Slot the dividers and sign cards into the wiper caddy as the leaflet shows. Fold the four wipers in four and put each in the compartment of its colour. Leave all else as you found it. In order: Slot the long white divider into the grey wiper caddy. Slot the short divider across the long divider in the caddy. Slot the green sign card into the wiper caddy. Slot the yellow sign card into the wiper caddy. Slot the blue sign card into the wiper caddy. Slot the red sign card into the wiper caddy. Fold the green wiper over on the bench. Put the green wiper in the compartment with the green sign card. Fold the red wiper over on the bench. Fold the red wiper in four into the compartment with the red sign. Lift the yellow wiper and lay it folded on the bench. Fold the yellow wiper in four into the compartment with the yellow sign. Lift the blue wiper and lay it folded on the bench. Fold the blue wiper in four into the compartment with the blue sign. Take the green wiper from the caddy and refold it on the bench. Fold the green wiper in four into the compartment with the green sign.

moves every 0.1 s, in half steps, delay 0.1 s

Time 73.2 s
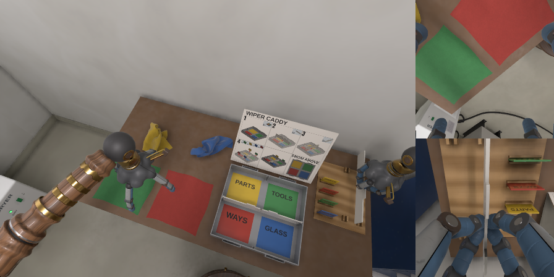C562 R674739316500600500457500590002t500490678i512502679m501512678r490500677e681640214 L447707314500600500595500468196t500610679i610500679m500390679r390500679e384640229

R472498459t501528480e517500476
R466498450t501528480e519504467
R462498445t501528480
R460498444t501528480
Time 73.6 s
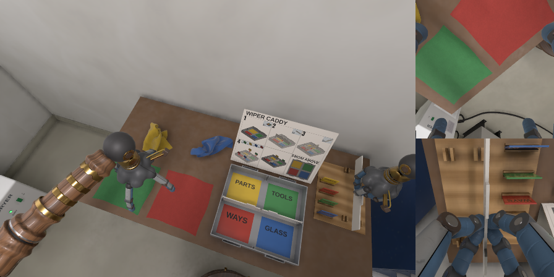C562 R668739307500600500457500590002t500490678i512502679m501512678r490500677e686640206 L447707314500600500595500468196t500610679i610500679m500390679r390500679e384639229

R458498444t502528480
R460498444t502528480e513506468
R460498444t502528479r535504472
R461498446t502528479i459492466
